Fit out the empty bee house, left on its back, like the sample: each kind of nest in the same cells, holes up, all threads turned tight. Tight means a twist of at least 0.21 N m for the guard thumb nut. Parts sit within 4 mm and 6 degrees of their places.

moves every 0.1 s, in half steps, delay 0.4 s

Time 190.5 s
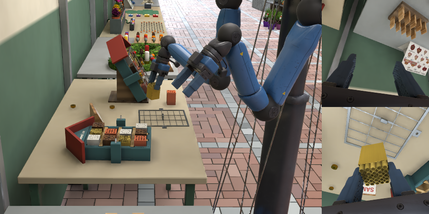C521 R491656712472595490563510423048e571632680 L518599541435571473539500408072e597624573

R491500372499452502500
R494500374499452502500
R486502379500454500500
R466502387499456497500
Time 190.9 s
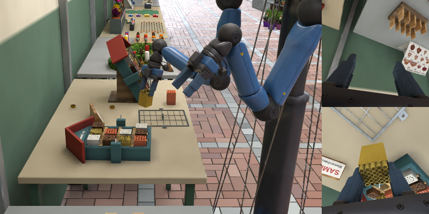C521 R486656684476595481586512451048e571632679 L519599541435571473539500408072e597624573

R437502407499464493500
R408504433501474489500
R391506459501482489500
R393508475501488489500
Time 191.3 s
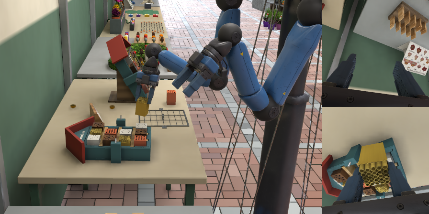C521 R482656658485596475598512484048e564631678 L519599541435571473539500408072e597624573

R414520487502494492500
R442536493502496496500
R469542496501498498500
R487534499
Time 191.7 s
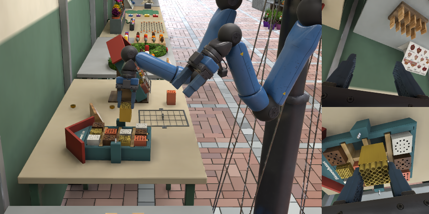C521 R460658647497596474600502499048e538624673 L518599541435571473539500408072e597624573

R497522501
hold
hold
hold
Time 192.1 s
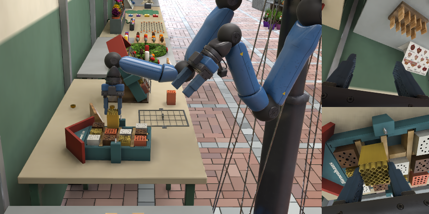C521 R452666646501597474600500501048e530620672 L519599541435571473539500408072e597624573

R497506501
R496510500499500502500
R498512499
R502516501
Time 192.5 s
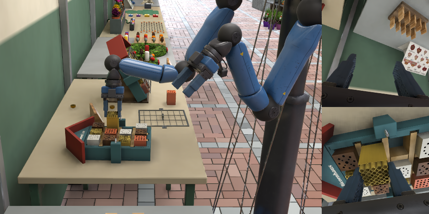C521 R452667646500597475600500501048e530621672 L518599541435571473539500408072e597624573

R500528500
R500538500
R500540500
R501538498
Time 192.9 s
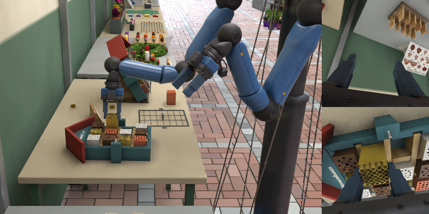C521 R451670646500597474600501501048e530621672 L518599541435571473539500408072e597624573

R500528500
R500516500
R500506500499500502500
hold
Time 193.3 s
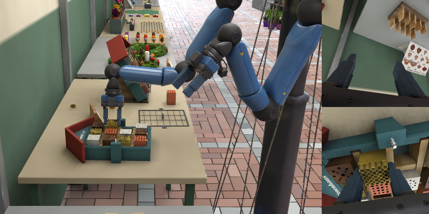C521 R451679646500597474600501501048e531621672 L518599541435571473539500408072e597624573

hold
hold
R500500500500500500510
R500500500500500500507
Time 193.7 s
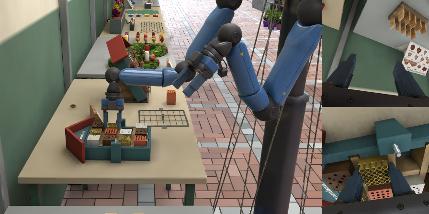C521 R451681646499597474600501501048e531621672 L519599541435571473539500408072e597624573

hold
hold
hold
R500500500
R500498500
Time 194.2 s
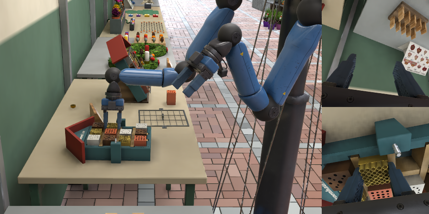C521 R451681646499597474600501501048e531621672 L519599541435571473539500408072e597624573

R500488500
R502474501500500500516
R504462506500502500500
R510460516500506500500
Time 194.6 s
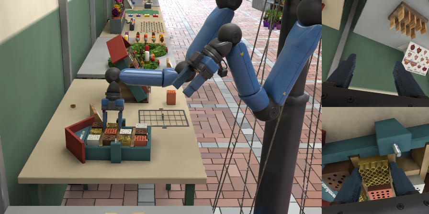C521 R451681646499597474600501501055e531621672 L519599541435571473539500408072e597624573

R522474539498512499500
R535492562498520499500
R546498585500530500500
R554500602501536498500
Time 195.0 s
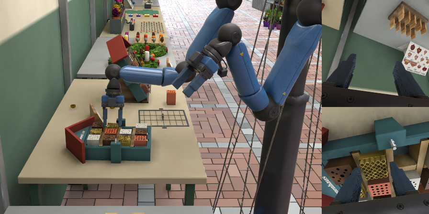C521 R452675647499597474600501500055e532622673 L518599541435571473539500408072e597624573

R558500608501536498500
R558500608500536500500
R559502606500538500500
R558502608501538498500
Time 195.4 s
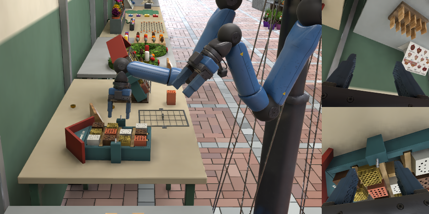C521 R460673662494596474598501481071e545627679 L518599541435571473538500408072e597624573

R558500608501538498500
R558500608501538498500
R559502611501536498500
R559502611503536499500
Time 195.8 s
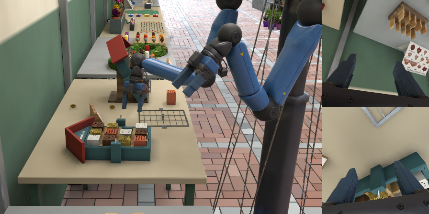C521 R473673686487596476589501454071e559631683 L519599541435571473538500408072e597624573

R559500611503538499500
R559500611501538498500
R558500613501538498500
R558502613501538498500
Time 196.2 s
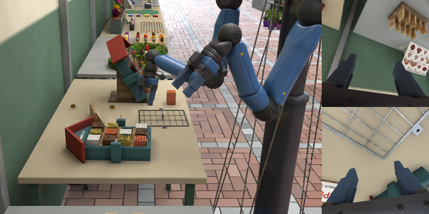C521 R487673711481596481572500431071e566632683 L519599541435571473538500408072e597624573

R559502611501538498500
R559500611503538499500
R559500611503536499500
R558500608500536500500
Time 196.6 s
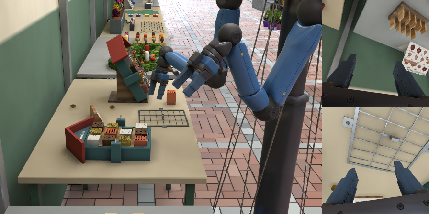C521 R500673735477596487548500413071e567631686 L519599541435571473538500408072e597624573

R549500593500532500500
R537502572501524498500
R521508545503514499500
R510512522503506499500
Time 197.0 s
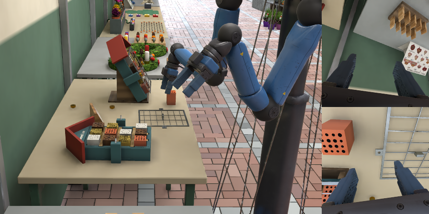C521 R512673756475597493525500403071e566631692 L519599541435571473538500408072e597624573

R504508506
hold
hold
R500500500
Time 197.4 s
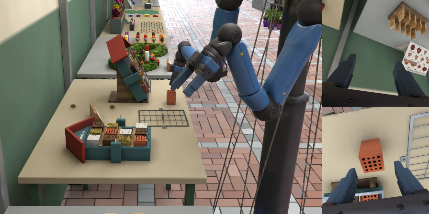C521 R520674772474596498507500400071e565629700 L519599541435571473538500408072e597624573

R500502500500500500490
R498508499
R496516498
R494526499
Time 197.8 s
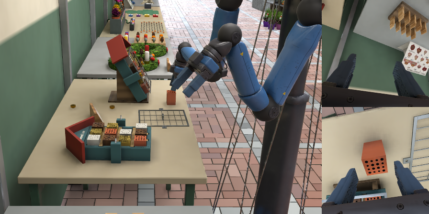C521 R521675773474597498506500400071e565629700 L519599541435571473539500408072e597624573

R492534498
R492530498
R496520500
R497510501
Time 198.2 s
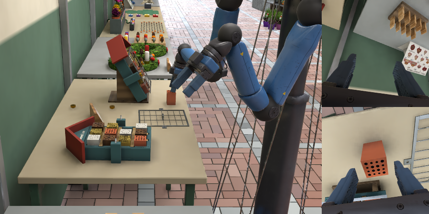C521 R520679773474597498506500400061e565629700 L519599541435571473539500408072e597624573

R498504499500502500460
R500502500500502500460
R500502500500500500460
R500502500500500500490
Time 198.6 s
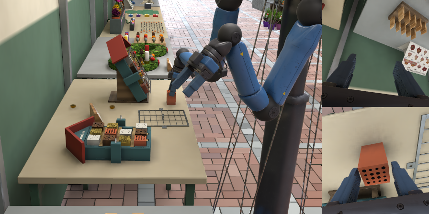C521 R518683773474597498506500400061e565629700 L518599541435571473539500408072e597624573

R500502500500500500490
R500502500500500500490
hold
hold
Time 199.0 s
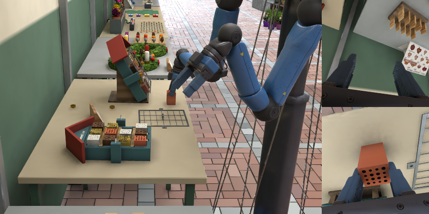C521 R518684773474597499505500400048e565629700 L519599541435571473539500408072e597624573

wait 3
R500490500
R500474500
R500446500
R499420497
R495406487
R488408473
R479430446
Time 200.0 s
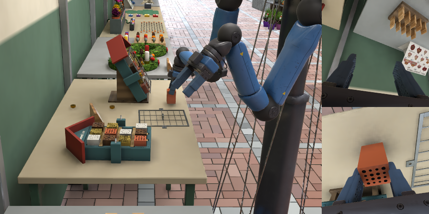C521 R518680773475597498505500400048e565629700 L518599541435571473539500408072e597624573

R468456421
R459478402
R455492391
R455498387499502502500
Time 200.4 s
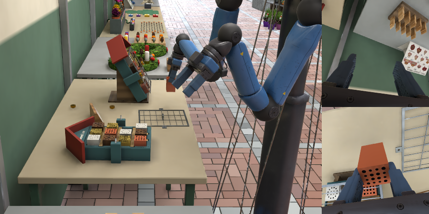C521 R516661768474597499505500400048e564629701 L519599541435571473539500408072e597624573

R455498387
R455498389
R455498389
R455500389
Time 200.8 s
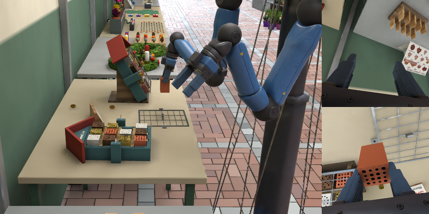C521 R506657743475597499504500400048e567631686 L518599541435571473539500408072e597624573

R455500389500502500500
R455498389
R455498387
R454498386497500501500
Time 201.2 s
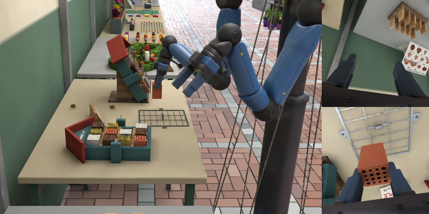C521 R497657721474597499504500400048e572632680 L519599541435571473539500408072e597624573

R453498388497502501500
R455498389
R455498389
R454498386
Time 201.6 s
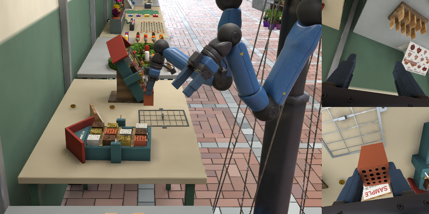C521 R486657693475597500503501400048e573632679 L518599541435571473539500408072e597624573

R453500388
R457504397499502502500
R463510408
R473526435
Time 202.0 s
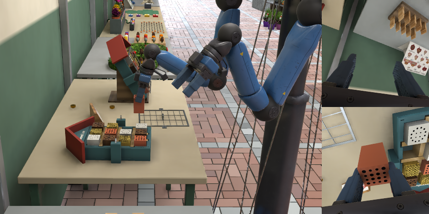C521 R477657672475597500502500400048e567632678 L518599541435571473539500408072e597624573

R483540461
R493538481
R498526495
R500512500
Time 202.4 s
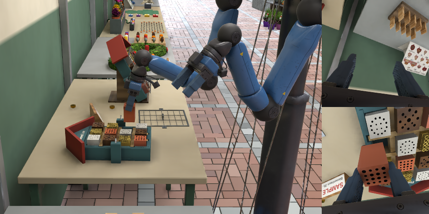C521 R468661649474597500501501400048e555630672 L518599541435571473539500408072e597624573

hold
hold
R499504502
R501512503
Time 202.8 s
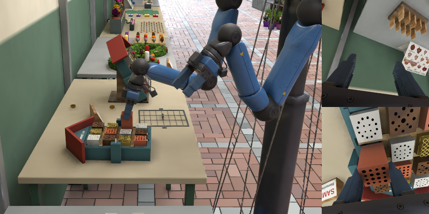C521 R467667647474597500501500400048e555630672 L518599541435571473539500408072e597624573

R501522503
R500530500
R500540500
R503548499
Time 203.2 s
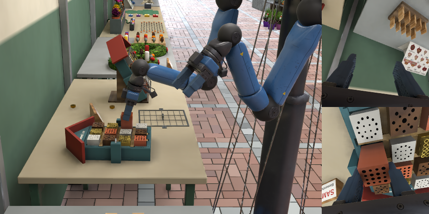C521 R467669647474597500501500400048e556630672 L518599541435571473539500408072e597624573

R503538499
R502522501
R502508501
hold
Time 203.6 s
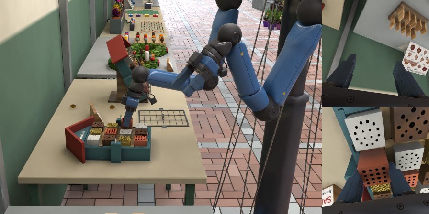C521 R466678647474597500501500400048e557630673 L518599541435571473539500408072e597624573

hold
R500500500500500500510
R500500500500500500506
hold
hold
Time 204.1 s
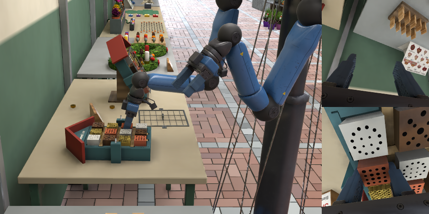C521 R467681647474596500501500400048e557630673 L519599541435571473539500408072e597624573

R500494500
R500480500
R503460503500502500500
R507442510499506497500
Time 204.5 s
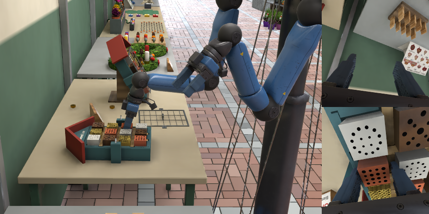C521 R467681647474596500501500400054e557630673 L519599541435571473539500408072e597624573

R516436527497516497480
R527440550495530496500
R542458577494544493500
R554480598493556490500
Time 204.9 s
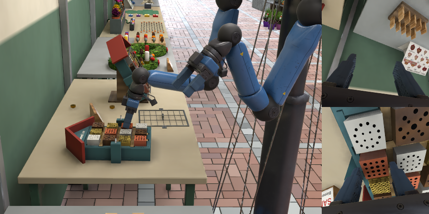C521 R467675647474597500500500400054e557630673 L518599541435571473539500408072e597624573

R562496608493564490500
R563502613493566490500
R563502613492566490500
R563502611492568490500
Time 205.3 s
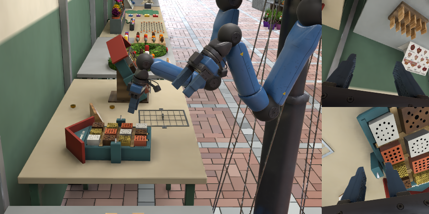C521 R476664664479598503468496405034e563631676 L518599541435571473538500408072e597624573

R563502611493568490500
R564504609493566490500
R561510605493564490500
R556520599493560490500
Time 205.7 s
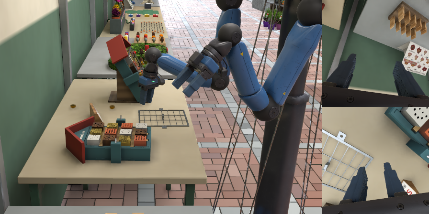C521 R490664688489599504425494434034e572632679 L519599541435571473538500408072e597624573

R545540580495548491500
R530564554496532494500
R517578530499518497500
R508584512501508498500
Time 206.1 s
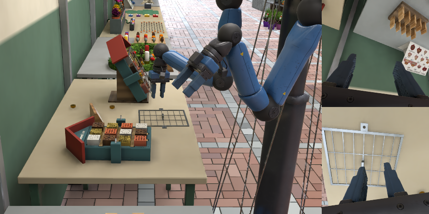C521 R502665709496600502404497471034e574632678 L519599541435571473538500408072e597624573

R504572502
R502548501
R500526500
hold
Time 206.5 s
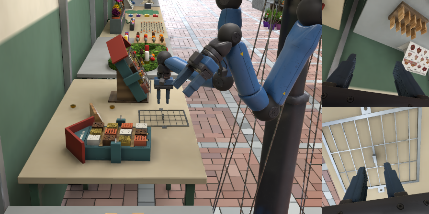C521 R507680719500600499400500492034e575632678 L519599541435571473538500408072e597624573

hold
hold
R500514500500500500486
R499526502
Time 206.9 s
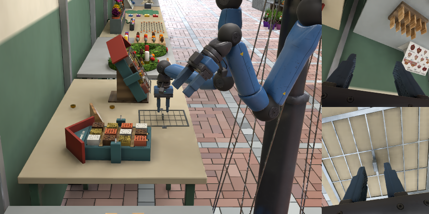C521 R508689719500600500400500493034e576632677 L519599541435571473539500408072e597624573

R499530502
R499528502502502501500
R502518501
R502508501500500500480
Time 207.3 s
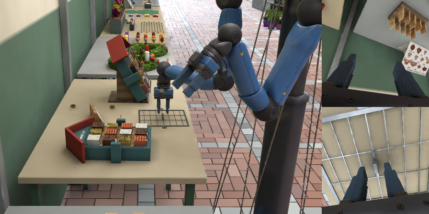C521 R508692719500600500400500493030e576632678 L519599541435571473539500408072e597624573

hold
R500502500
hold
hold
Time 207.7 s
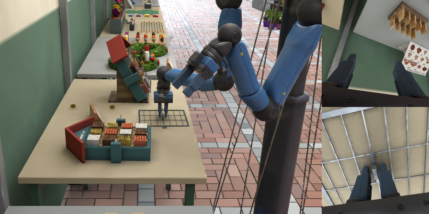C521 R508696719500600500400500493010e576632677 L518599541435571473539500408072e597624573

R500490500
R500474500
R500446500
R499422497
R494404493
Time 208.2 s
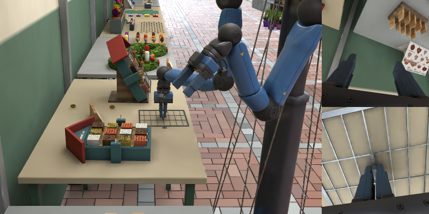C521 R508696719500600500400500493010e576632677 L519599541435571473539500408072e597624573

R485400484
R468420465
R448444445
R432470427500502500500
